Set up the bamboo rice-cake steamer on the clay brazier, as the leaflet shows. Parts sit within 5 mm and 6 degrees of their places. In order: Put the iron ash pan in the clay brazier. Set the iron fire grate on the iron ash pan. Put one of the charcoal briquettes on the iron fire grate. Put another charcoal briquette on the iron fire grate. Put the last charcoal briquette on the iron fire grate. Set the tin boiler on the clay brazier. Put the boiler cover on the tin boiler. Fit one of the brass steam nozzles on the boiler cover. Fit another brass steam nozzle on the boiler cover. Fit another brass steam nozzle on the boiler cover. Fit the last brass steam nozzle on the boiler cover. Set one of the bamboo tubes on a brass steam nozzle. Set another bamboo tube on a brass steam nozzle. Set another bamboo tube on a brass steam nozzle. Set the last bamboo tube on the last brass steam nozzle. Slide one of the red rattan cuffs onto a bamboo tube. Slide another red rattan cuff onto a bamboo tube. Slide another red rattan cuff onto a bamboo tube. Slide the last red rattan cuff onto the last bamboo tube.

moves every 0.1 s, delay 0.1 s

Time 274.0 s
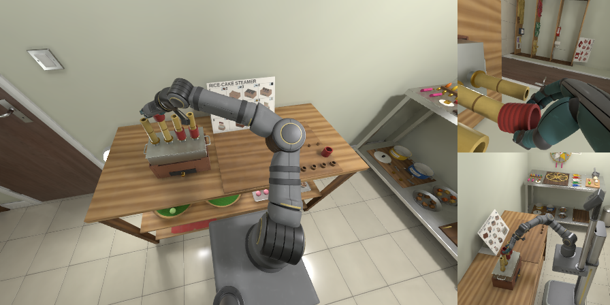C552 R430593373475565571406500466037t513513604i520563606m506562605e538579326

R501503503494500498500
R500503503494500498500
R500503503495500498500
R500503503495500499500
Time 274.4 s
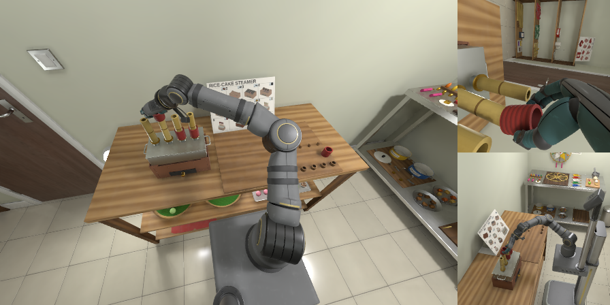C552 R429594374476570567406500466036t513514604i520562606m505563605e536580327

hold
hold
R501501501499500500500
hold
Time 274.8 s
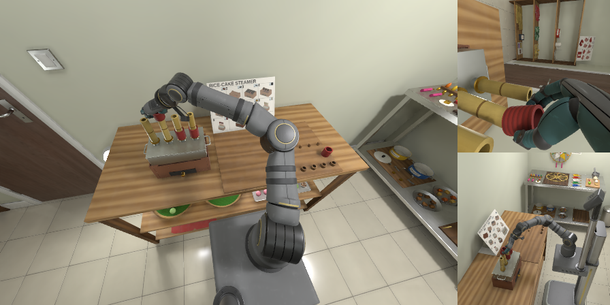C552 R429594374476573564406499466036t513514604i520562606m505563605e534581328

hold
R501493501
R501485501
R500479501
R500478500
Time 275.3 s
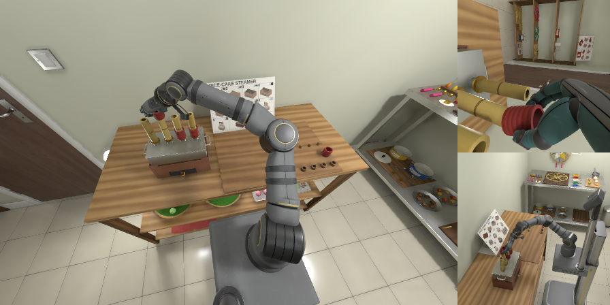C552 R430592374476573564406499466036t513514604i520562606m505563605e534580327

R500484500
R501491500
hold
hold
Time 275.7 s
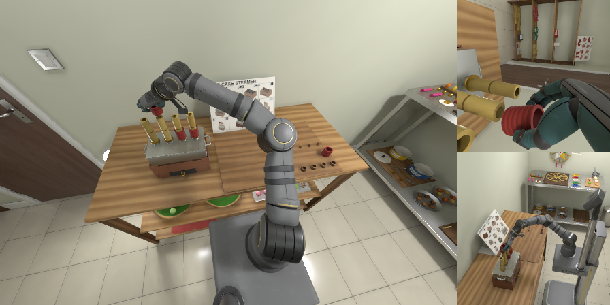C552 R429587374476573564406499466036t513514604i520562606m505563605e532578327

hold
R501499500
hold
hold
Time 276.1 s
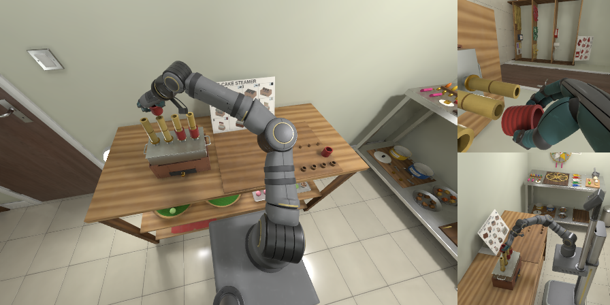C552 R429587374476573564406499466036t513514604i520562606m505563605e532578327

R502499500
hold
R502499500
hold
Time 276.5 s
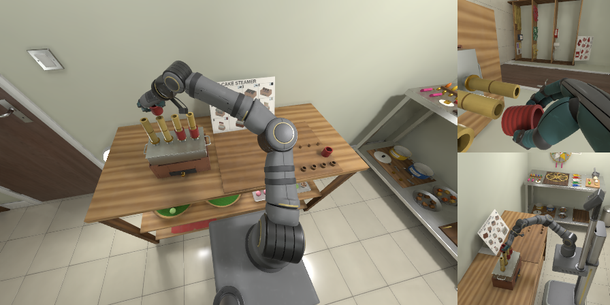C552 R430587374476573564406499466036t513514604i520562606m505563605e532578327

hold
R501500499497500498500
R501501497495500497500
R501501495492501495500
R500501494491501495500
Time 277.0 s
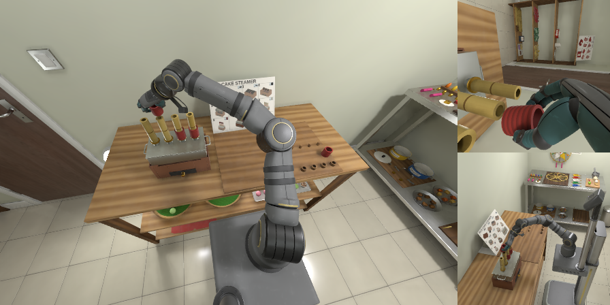C552 R430587374478576561406500466036t513514604i520562606m505563605e531578326

R500501494491500495500
R500501494492500496500
R501501496495500497500
R501500498
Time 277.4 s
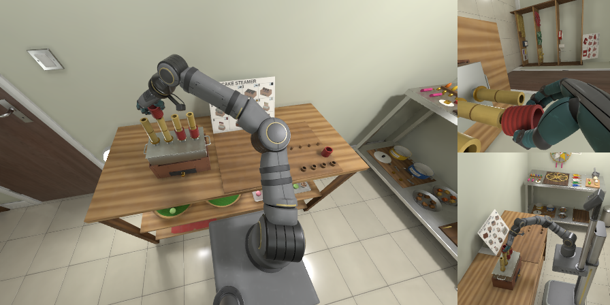C552 R430588372482583554406502467036t513514604i520562606m505563605e527578326

hold
hold
hold
R501505500e503505504
R501509501500500501500
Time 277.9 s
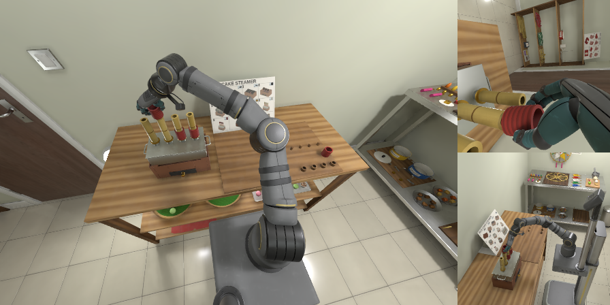C552 R430588371483583553406502467036t513514604i520562606m505563605e526578326

R501512503
R500511505
R500509505498500500500
R500506504496500500500
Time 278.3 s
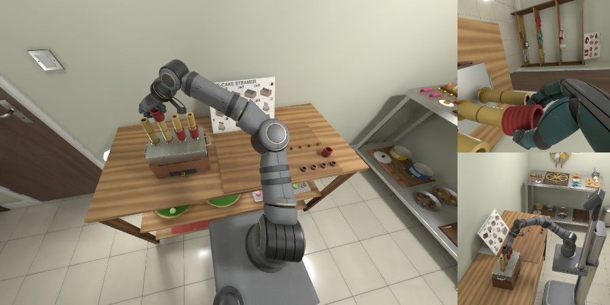C552 R430592372483583553406502467036t513514604i520562606m505563605e528580327

R500504503495500499500
R500502503494500499500
R500502502494500499500
R500502502494500499500
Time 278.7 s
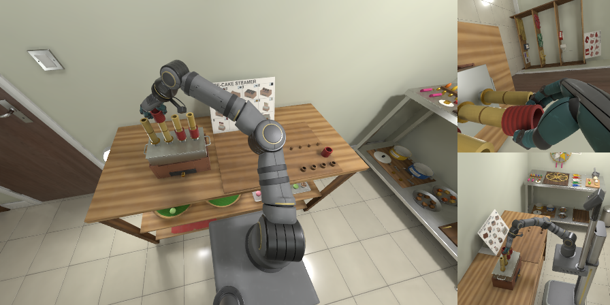C552 R430594373484586548406500467036t513514604i520562606m505563605e526581328

R501502502494500499500
R501502502494500499500
R501502502494500498500
R500502503494500498500
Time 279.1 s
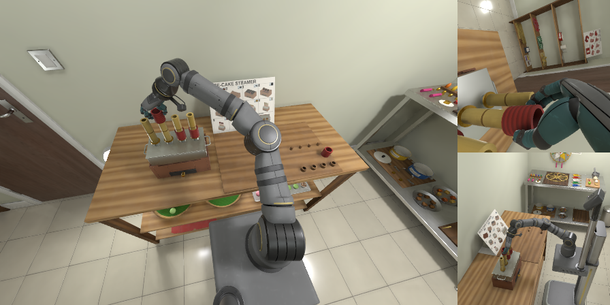C552 R430595373485590542406499467036t513514604i520562606m505563605e523582328

R500502502494500499500
R500502502495500499500
R501501502496500499500
R501500501
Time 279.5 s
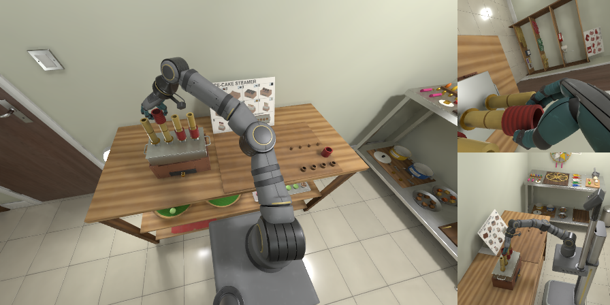C552 R429596374486592536406499467036t513514604i520562606m505563605e519583328

hold
hold
hold
R501509500
R501521500
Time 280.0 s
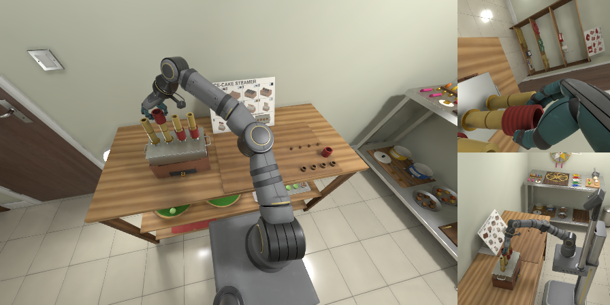C552 R429596374487593534406499467036t513514604i520562606m505563605e518583328

R502534500
R502542500500500501500
R502547500e519520511
R501547500e517520509
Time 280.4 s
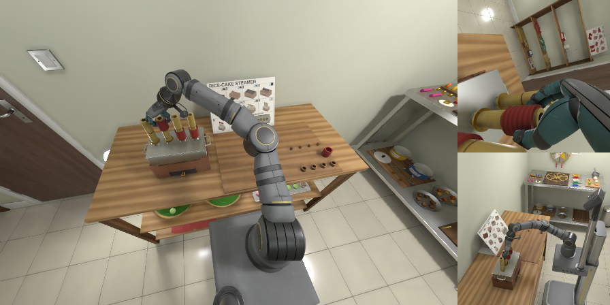C552 R430607374486593535406499467036t513514604i520562606m505563605e523586330

R501541500e514519507
R501533499e508514506
R501521499
hold
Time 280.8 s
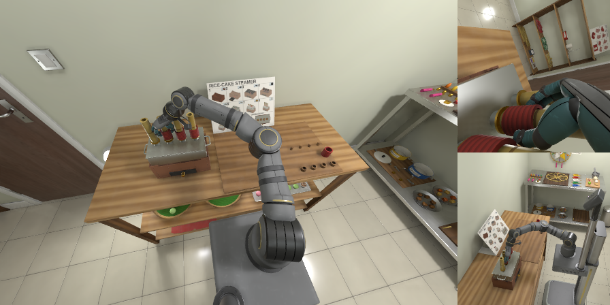C552 R430620374486593535406498467036t513514604i520562606m505563605e527592333

hold
hold
hold
hold
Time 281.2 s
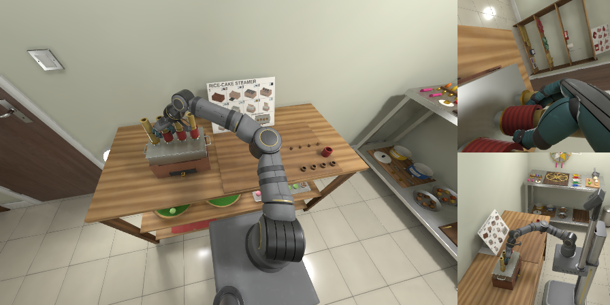C552 R430622374486593535406499467036t513514604i520562606m505563605e528593333

hold
Rt500504500i500499500m500498500
Rt501500500i500499500m500499500
Rt500499500i500501500m500501500
Rt500498500i500502500m500502500
Rt500498500i500503500m500503500
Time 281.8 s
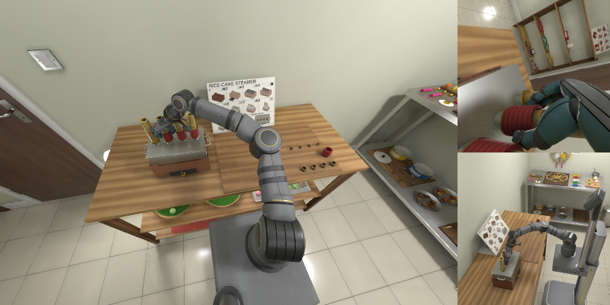C552 R430622374487593535406499467038t513512604i520563606m506564605e528593333

Rt500497500i500503500m500503500
Rt500494500i500507500m500506500
hold
Rt499495500
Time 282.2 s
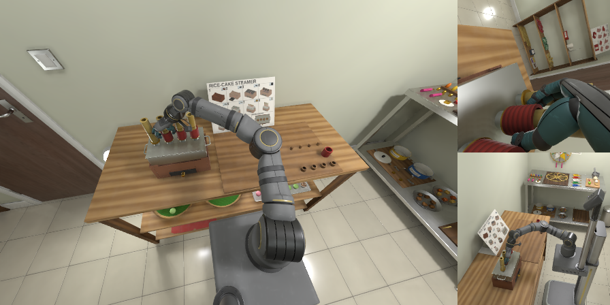C552 R430622374486593535406498467047t513509605i520568606m506568605e528593333

hold
R502497494t499499500
R505494483
R513489473t500501500
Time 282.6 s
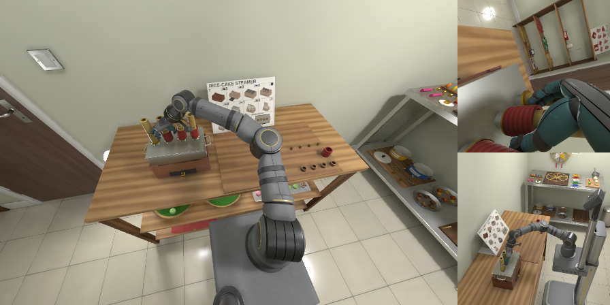C552 R430622373486593535406498467052t512506605i520571606m506571605e528593333

R525485468
R540483471t500502500e546489492
R555484479e555494489
R565484486e559500486
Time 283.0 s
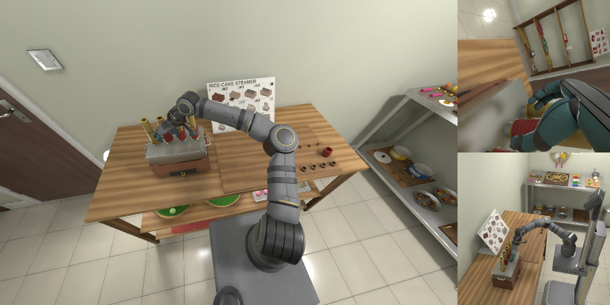C552 R438617363486593535406498467051t512507605i520571606m506571605e538589331

R570485490
R571485493
R572485495500500499500
R572486500500501499500e549510474
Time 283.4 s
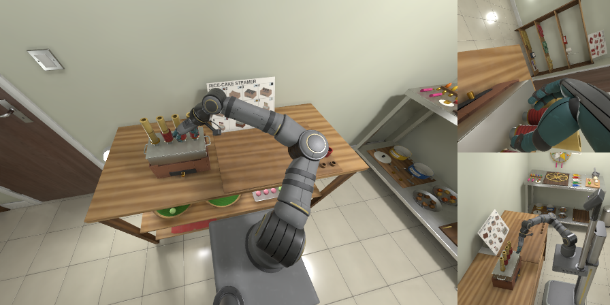C552 R460612360486592535406498467051t512507605i520571606m506571605e558589326

R571487506501502498500e543512474
R570488514501504498500e536513476
R569488521502505497500
R567489527503506497500
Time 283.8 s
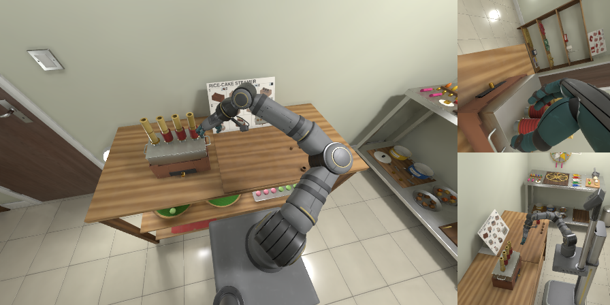C552 R483608362488592537405500470051t512507605i520571606m506571605e573593317

R564490532504507497500
R561491537504508496500
R559492541504509496500
R557493544505510495500e502499497
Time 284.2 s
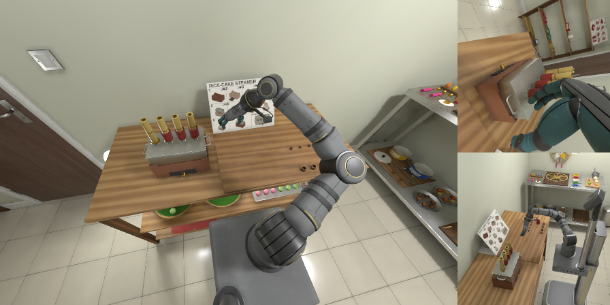C552 R504605373494591541403504477051t512507605i520571606m506571605e579594311

R555494546505510495500
R552495548505510495500
R550495550505511495500
R549496552506511495500
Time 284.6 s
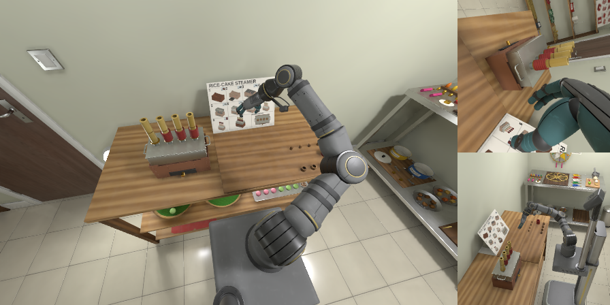C552 R522603388503589546401510488051t512507605i520571606m506571605e579593310

R548496552506511495500
R549496551507512495500
R551495550507513495500e480495517
R554495547507513495500e478496517
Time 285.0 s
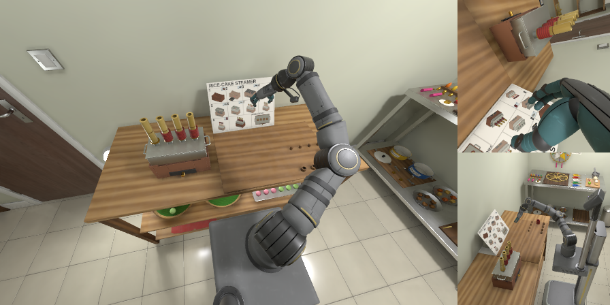C552 R539601404514585550401515502051t512507605i520571606m506571605e575591314

R557495543507514496500e477496517
R560495537507515496500e476495515
R563495530507516496500
R566494522508517497500
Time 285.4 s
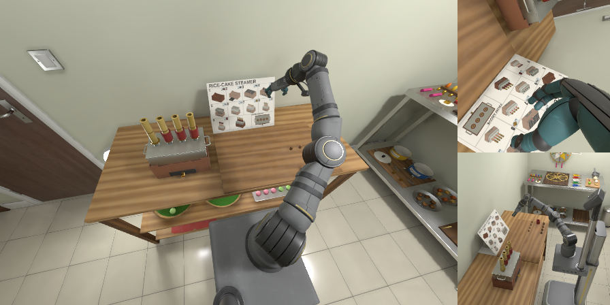C552 R558600418525581553403518518051t512507605i520571606m506571605e567589320

R568494513508517498500
R569493502508517499500
R569493492507517499500
R568493482507517500500
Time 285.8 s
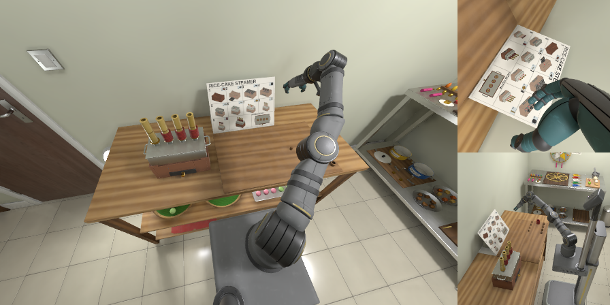C552 R581598421537576554409518537051t512507605i520571606m506571605e563588322

R565494473506517502500e547507464
R562496465506516503500e550509457
R559498460506515503500e546510453
R556504458506514503500e541512451
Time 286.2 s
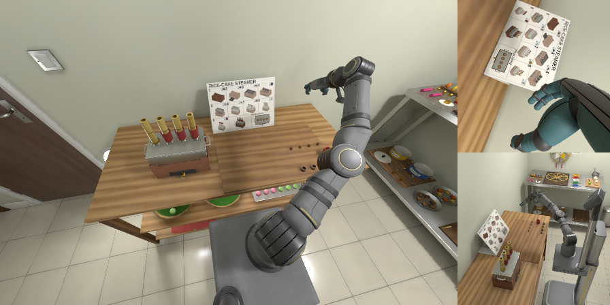C552 R602596413545573551417513555051t512507605i520571606m506571605e576589312

R554512458505513503500e535515451
R551523459505512503500e532520453
R548533462504512503500
R542543467504510503500
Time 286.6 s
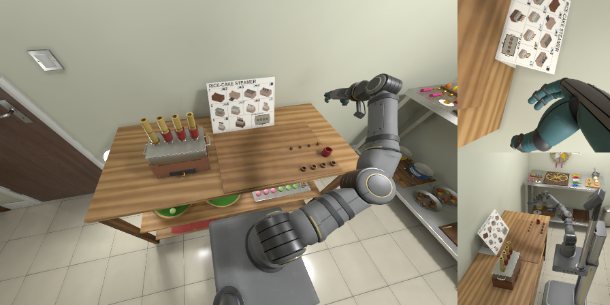C552 R620601399551571548426507567051t512507605i520571606m506571605e588594296

R535552472503509502500
R529560477503507502500
R523565482502506501500e509538472
R517568486502504501500
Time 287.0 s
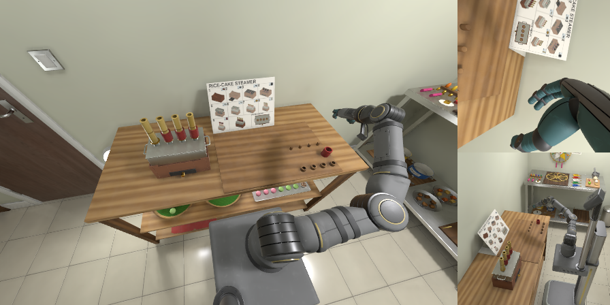C552 R632618389554571546433502575051t512507605i520571606m506571605e595603283

R512569490501503501500
R509569493501502501500
R506568496e498534492
R503562498500501500500e497531496
